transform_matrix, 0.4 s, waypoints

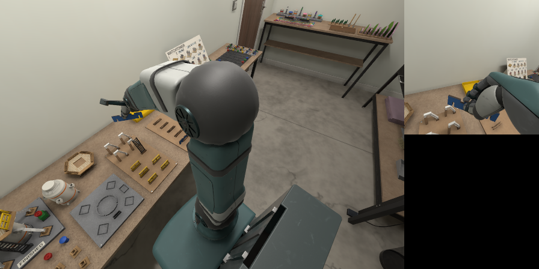R 571 2 275, 32 38 -87, 81 -59 4, 0, tips 15 39 123, 24 52 125, 6 53 125. Base. Head -45 50. Camera -5 119 732, 45 -45 -77, -71 -71 0
matrix: 0.489 0.810 0.324 0.571 0.715 -0.585 0.383 0.002 0.500 0.044 -0.865 0.275; gripper: 0.000; thumb: 0.015 0.039 0.123; index: 0.024 0.052 0.125; middle: 0.006 0.053 0.125
base: 0.000 0.000 0.000
head: -0.785 0.874

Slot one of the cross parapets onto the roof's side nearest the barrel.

matrix: 0.655 0.631 0.417 0.600 0.566 -0.774 0.282 -0.147 0.501 0.051 -0.864 0.256; thumb: 0.018 0.059 0.115; index: 0.021 0.041 0.120; middle: 0.005 0.044 0.120
